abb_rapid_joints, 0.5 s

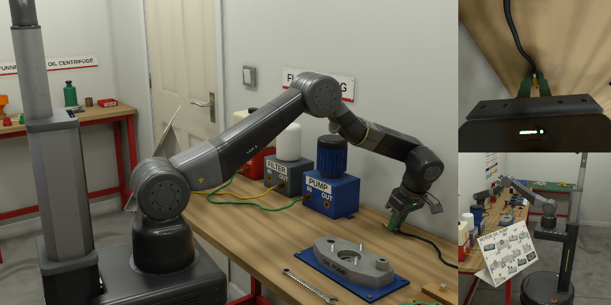R joints 4 72 41 21 73 -109, 742 -36 16, -5 34 -94, -99 -14 1, 15. Torso joints 514. Base. Camera -200 -978 651, 39 87 -30, 91 -42 -3
MoveAbsJ [4.3,72.1,40.7,20.7,73.1,-109.4], vmax, fine, tool0;
g_MoveTo 15.2;
Set_torso [514.2];
Set_base [0.0,0.0,0.0];

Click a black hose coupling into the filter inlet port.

MoveAbsJ [4.0,55.1,70.7,24.5,57.4,-105.6], vmax, fine, tool0;
g_MoveTo 0.0;
Set_base [-0.1,0.0,0.0];
